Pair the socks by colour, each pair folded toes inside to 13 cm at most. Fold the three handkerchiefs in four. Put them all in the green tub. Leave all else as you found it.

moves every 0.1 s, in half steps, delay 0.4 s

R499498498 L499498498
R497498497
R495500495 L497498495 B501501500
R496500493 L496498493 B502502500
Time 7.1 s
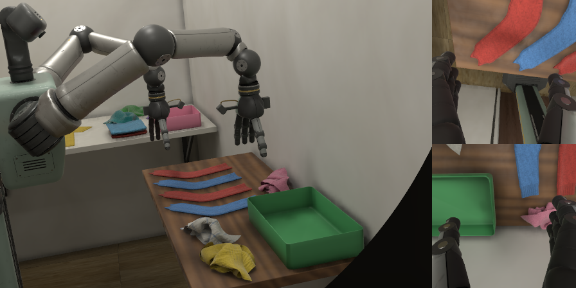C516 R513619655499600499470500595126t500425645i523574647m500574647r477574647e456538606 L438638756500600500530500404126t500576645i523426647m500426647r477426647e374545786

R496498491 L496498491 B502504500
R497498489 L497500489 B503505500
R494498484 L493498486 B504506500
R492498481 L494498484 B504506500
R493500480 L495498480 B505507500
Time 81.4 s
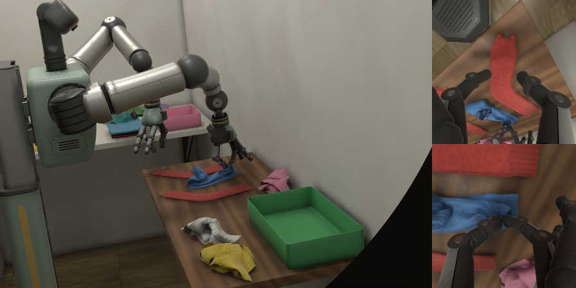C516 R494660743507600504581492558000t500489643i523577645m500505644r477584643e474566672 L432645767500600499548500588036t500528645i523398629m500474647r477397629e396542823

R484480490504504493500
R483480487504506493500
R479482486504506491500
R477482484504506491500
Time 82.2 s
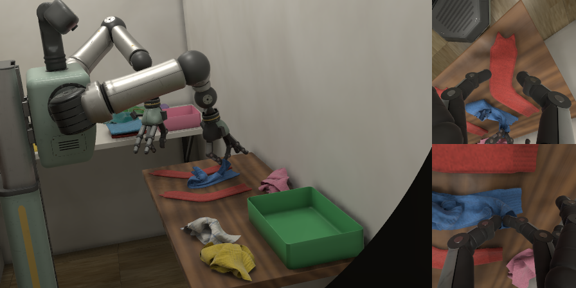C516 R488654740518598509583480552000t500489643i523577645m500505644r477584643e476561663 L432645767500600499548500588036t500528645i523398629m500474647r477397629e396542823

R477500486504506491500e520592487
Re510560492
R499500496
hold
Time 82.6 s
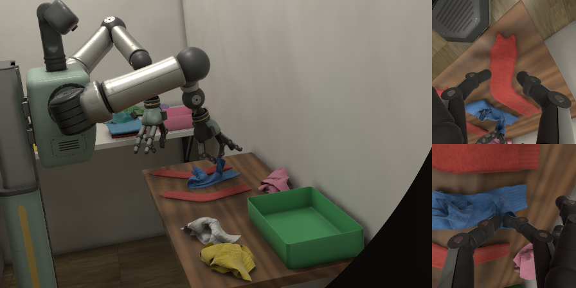C516 R483652737527595512583470547000t500489643i523577645m500505644r477584643e477565660 L432645767500600499548500588036t500528645i523398629m500474647r477397629e396542823

hold
hold
R493496496500498500500
R487496493498494501500e498484499
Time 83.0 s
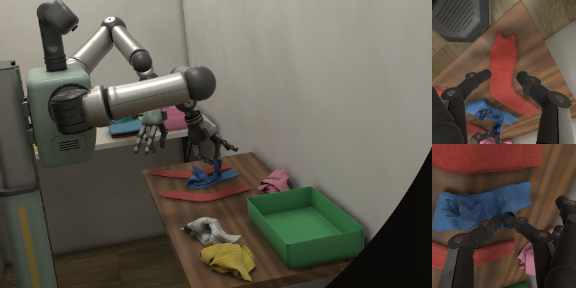C516 R481652736530594514583467545000t500489643i523577645m500505644r477584643e479572659 L432645767500600499548500588036t500528645i523398629m500474647r477397629e396542823

R482496489498490501500e500480494
R476496488498488501500e497476497
R472496487498488501500e497474495
R470498488495486503500e493466502
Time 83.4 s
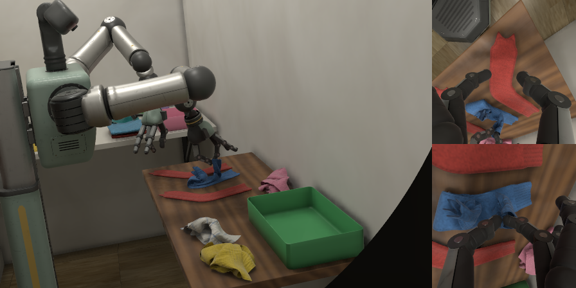C516 R480652735530595513582468547000t500489643i523577645m500505644r477584643e479571659 L432645767500600499548500588036t500528645i523398629m500474647r477397629e396542823

R468498488496486501500e490460506
R466502487496486499500e490464506
R466506487498488499500e492474506
R466514487498490499500e501504504
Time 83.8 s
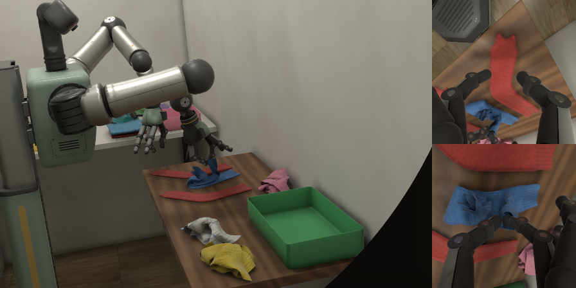C516 R475652733528595514579469554000t500489643i523577645m500505644r477584643e478564658 L432645767500600499548500588036t500528645i523398629m500474647r477397629e396542823

R468518488499490498500e507532504
R472522489499490498500e506544508
R473520491499492498500e507542506
R479516493499494498500e504536507
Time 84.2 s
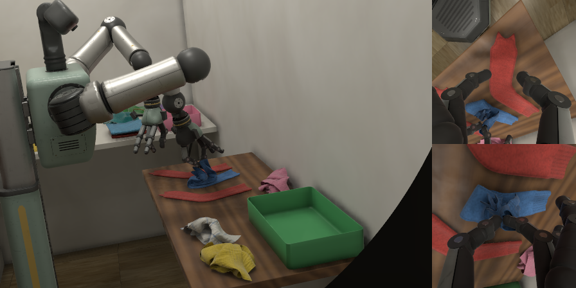C516 R468653731527595514573471562000t500489643i523577645m500505644r477584643e476559659 L432645767500600499548500588036t500528645i523398629m500474647r477397629e396542823

R487506495e503524503
hold
R499500498
hold
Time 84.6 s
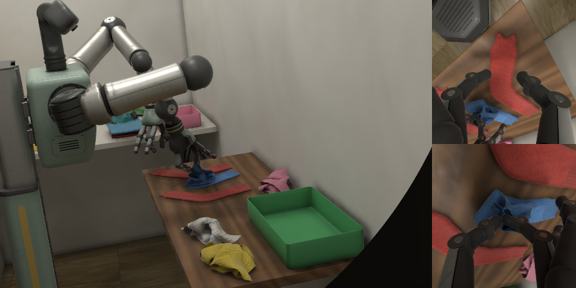C516 R463657729527595514568470567000t500489643i523577645m500505644r477584643e478568661 L432645767500600499548500588036t500528645i523398629m500474647r477397629e396542823

hold
hold
R494500498
R492500498500498500500
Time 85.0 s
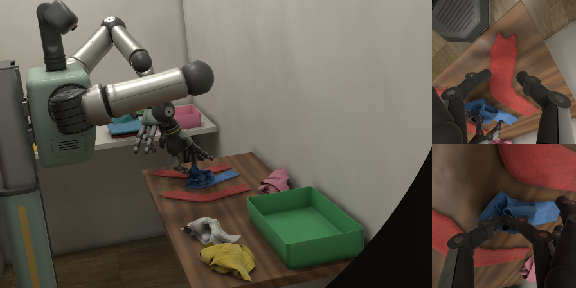C516 R462658729528595514567470568000t500489643i523577645m500505644r477584643e478569661 L432645767500600499548500588036t500528645i523398629m500474647r477397629e396542823

R490502499500496500500
R488502499500494500500
R486504498500494500500e496490507
R488506497498494499500e496484507
R490508497e496486509
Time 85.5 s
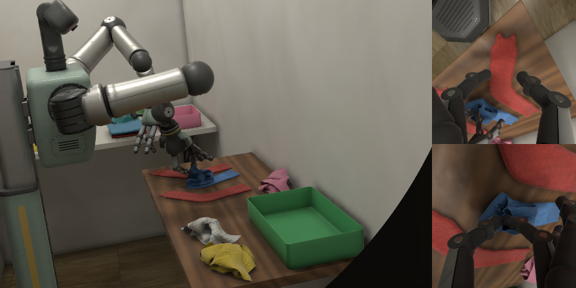C516 R461658729528595515567470568000t500489643i523577645m500505644r477584643e478569661 L432645767500600499548500588036t500528645i523398629m500474647r477397629e396542823

R492510498499496502500e497490505
R494510498499496502500e497490503
R497512497e497492505
R497510497498498499500e496490509
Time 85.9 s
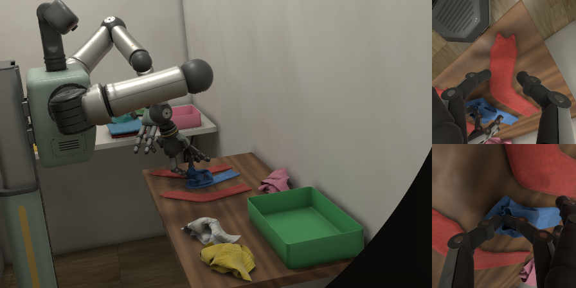C516 R459660729527595515564471571000t500489643i523577645m500505644r477584643e477567663 L432645767500600499548500588036t500528645i523398629m500474647r477397629e396542823

R499508498498498499500e496488507
hold
R499502498
hold
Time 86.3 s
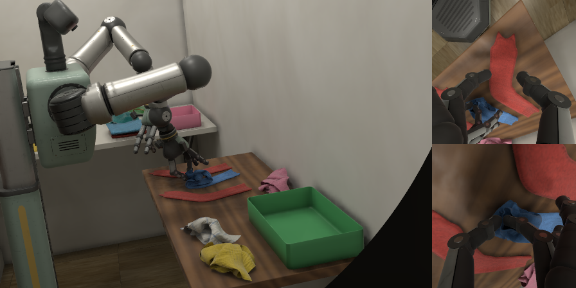C516 R458663729526595514562472573000t500489643i523577645m500505644r477584643e476564665 L432645767500600499548500588036t500528645i523398629m500474647r477397629e396542823

hold
hold
hold
hold
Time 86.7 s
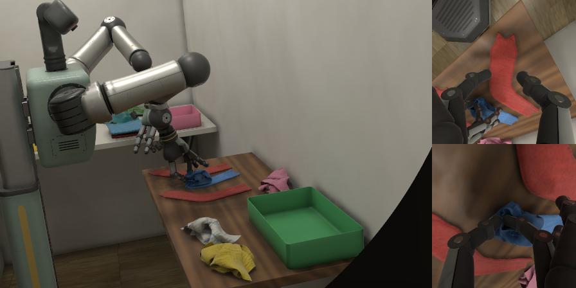C516 R458664729526596514562473574000t500489643i523577645m500505644r477584643e476563666 L432645767500600499548500588036t500528645i523398629m500474647r477397629e396542823

hold
Rt500505498i500501500r500503498
Rt500503499i500508497m500497499r500511493
Rt500498501i500518490m500504501r500515489
Rt500496501i500518489m500508502r500514489
Rt500496501i500516489m500509502
Ri500510492m500506502r500506495
R499498498t500497501m500504501
Rt500497501
R497496497m500503500
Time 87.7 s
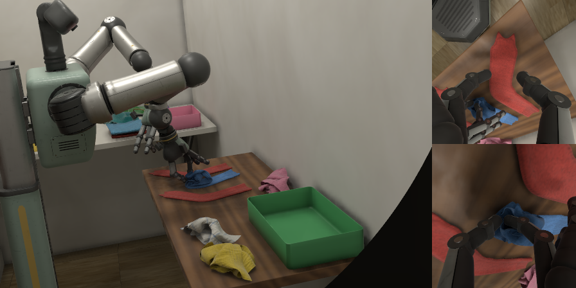C516 R458664729526596514562473574006t500487644i523595635m500510645r477593637e476563666 L432645767500600499548500588036t500528645i523398629m500474647r477397629e396542823

Rt500496500m500503500r500504497
R495494497t500498500m500502500
R495494497t500496500m500504500r500504497
R497494497t500498500m500502500r500504496
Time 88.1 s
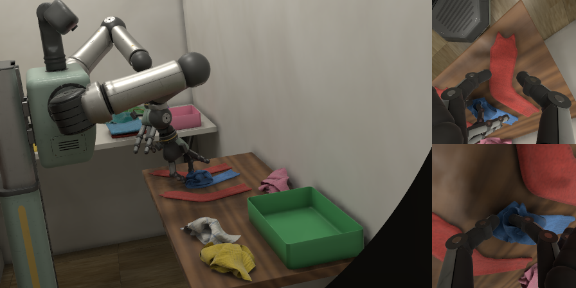C516 R457664729526596514562473574014t500484645i523602629m500515646r477595636e476563665 L432645767500600499548500588036t500528645i523398629m500474647r477397629e396542823

R499492498499500502500t500496500m500504500r500504496
R499490498
R501488498499500504500m500502500
R502486499497500505500t500498500m500501500r500506494
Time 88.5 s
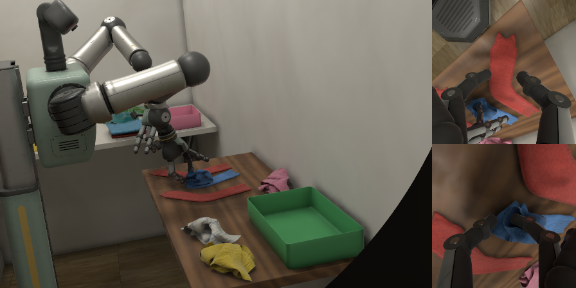C516 R457663729526596514562472574020t500480645i523602629m500518646r477598633e476563666 L432645767500600499548500588036t500528645i523398629m500474647r477397629e396542823

R504484501497500505500m500501500
R504482501498500506500r500504496
R506478502498500506500r500504496
R510476503497500505500t500499500m500501500
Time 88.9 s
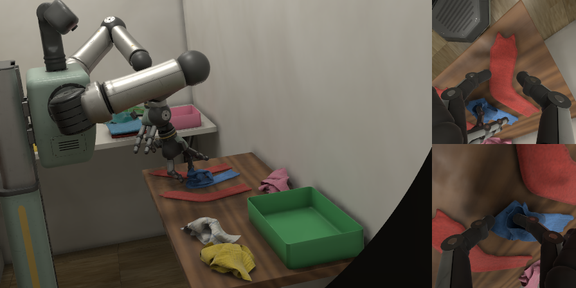C516 R457661729524596513562475574026t500477645i523602629m500521646r477598633e476561664 L432645767500600499548500588036t500528645i523398629m500474647r477397629e396542823

R511474505497500505500r500504496e492468498
R511472505m500501500e488456499
R511470507499500504500e491468496
R509472504497500505500e495482495
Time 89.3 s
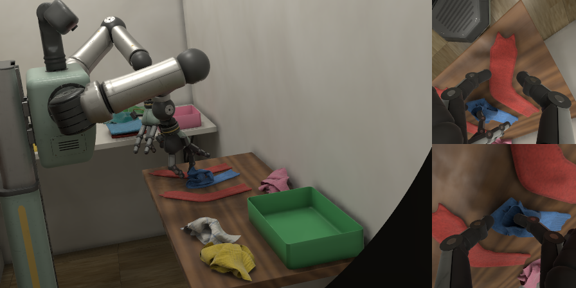C516 R458657729520597511563479574028t500476645i523602629m500522646r477598633e476559662 L432645767500600499548500588036t500528645i523398629m500474647r477397629e396542823

R508482502r500504496
hold
hold
hold
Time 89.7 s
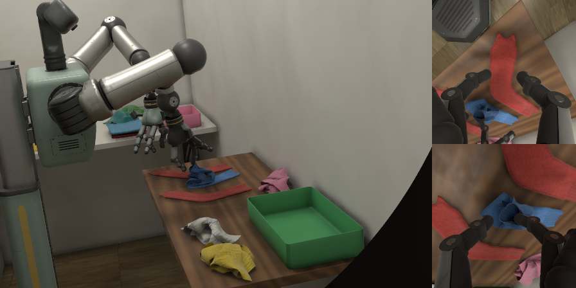C516 R461650731516598509564483575029t500476645i523602629m500523647r477598633e474552662 L432645767500600499548500588036t500528645i523398629m500474647r477397629e396542823

Rr500506494
hold
Rr500504496
Rr500504496
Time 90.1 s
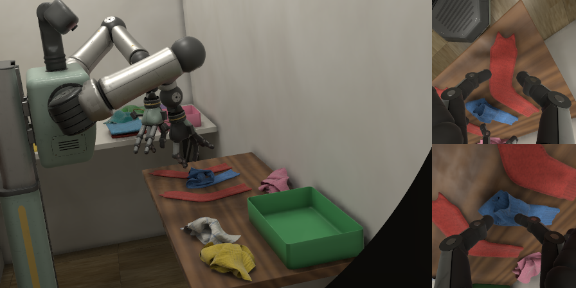C516 R462650731515598508564484575030t500476645i523602629m500523647r477598633e473552662 L432645767500600499548500588036t500528645i523398629m500474647r477397629e396542823

hold
Rr500504496
hold
hold
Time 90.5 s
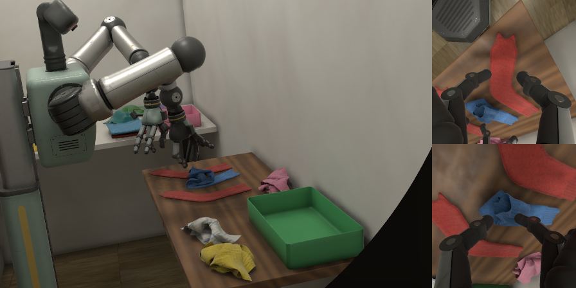C516 R461650731515598508564484575030t500476645i523602629m500523647r477599633e473552662 L432645767500600499548500588036t500528645i523398629m500474647r477397629e396542823

hold
Rr500504496
hold
R501498498
R508498500499500502500
R517496505499502502500t500501500m500499500r500506494
R527496507499504504500
R530496510499504504500r500505496
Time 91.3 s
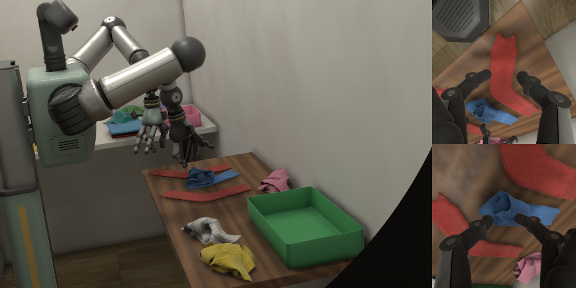C516 R462650731515598508564484575030t500476645i523602629m500523647r477598633e473552662 L432645767500600499548500588036t500528645i523398629m500474647r477397629e396542823

R534498511499506504500r500502498
R538498512499506504500t500501500r500503497
R540498513498506506500t500504499i500499501m500495499r500501499
R542496513498506506500t500502500i500501500m500498500r500502498
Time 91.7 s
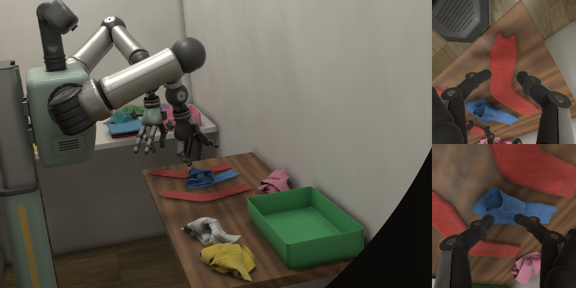C516 R467649733513599507566486574028t500476645i523602629m500522647r477600632e474553662 L432645767500600499548500588036t500528645i523398629m500474647r477397629e396542823

R542496513498506506500t500503499i500500501m500497499r500501500e495502519
R544498515497508505500t500506499i500496503m500493498r500495504
R545504516497508505500t500500501i500500499m500500501r500499500
R547512518498508506500t500499500i500502498m500502501r500501499
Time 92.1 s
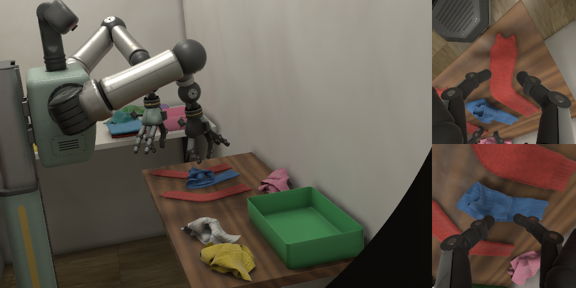C516 R476649736509599505570490571023t500478645i523603629m500519646r477602630e474554663 L432645767500600499548500588036t500528645i523398629m500474647r477397629e396542823

R549522519499508504500i500503498m500503501r500507494
R547530516499510504500t500499500m500501500
R536532513497510503500r500503497
R526532511497508503500
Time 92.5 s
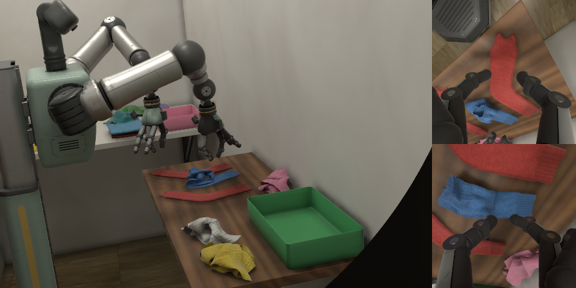C516 R486650740504600502575496567020t500480645i523601630m500518646r477598633e473556669 L432645767500600500548500588036t500528645i523398629m500474647r477397629e396542823

R515528506499506502500
R506524502
R502520501
R501518498500502500500
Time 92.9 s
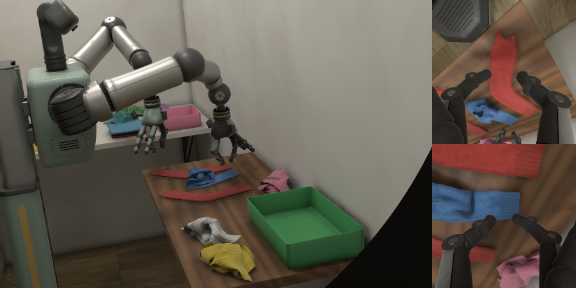C516 R494658744500600500579500561022t500479645i523603629m500519646r477603629e472563677 L432645767500600500548500588036t500528645i523398629m500474647r477397629e396542823

R501516498
R500512500
R499506498
hold
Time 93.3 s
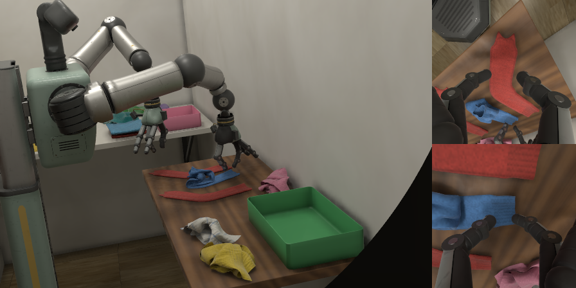C516 R495663744500600500580500560022t500479645i523603629m500519646r477603629e472566679 L432645767500600500548500588036t500528645i523398629m500474647r477397629e396542823

hold
hold
R497500497e497494505
R497502497e498494501
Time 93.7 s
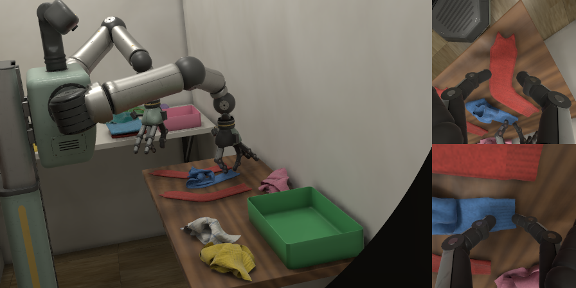C516 R495665745500600500580500559022t500479645i523603629m500519646r477603629e472568679 L432645767500600499548500588036t500528645i523398629m500474647r477397629e396542823

R495502495e500502500
hold
hold
hold
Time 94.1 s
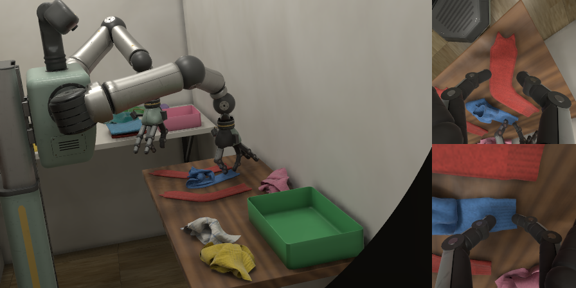C516 R495665744500600500580500559022t500479645i523603629m500519646r477603629e471567679 L432645767500600499548500588036t500528645i523398629m500474647r477397629e396542823

hold
R497500497
R497504497
R499504498
R499504498
R499504498
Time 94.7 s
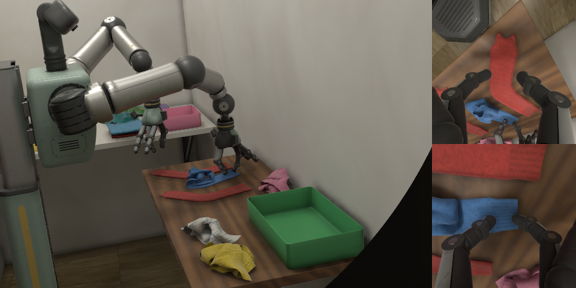C516 R495665744500600500580500559022t500479645i523603629m500519646r477603629e472567679 L432645767500600499548500588036t500528645i523398629m500474647r477397629e396542823

R499504498
R499504498
R499504498t500501500m500499500
Rt500502500m500498500r500499501
